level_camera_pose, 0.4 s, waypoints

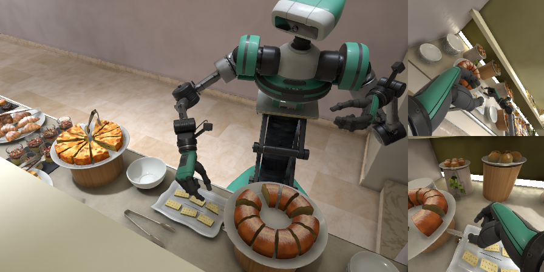R 4 665 591, 54 79 -30, -48 -1 -88, 19, tips 15 23 124, 15 70 125, 6 44 74, -10 40 66, -21 39 59. L 396 445 698, -99 12 3, -1 -29 96, 28, tips 15 -25 124, 24 -69 125, 7 -69 125, -10 -40 66, -21 -39 60. Camera 809, 0 60 80, 100 0 0
R501666398554579470452499412019t500500500i500500500m500500500r500500500l500500500 L599611424401512503499471596028t500500500i500500500m500500500r500500500l500500500

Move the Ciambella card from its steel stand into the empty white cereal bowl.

R516679392554579471454499411019t500500501 L599611424401512503500471596028r500500499l500500501
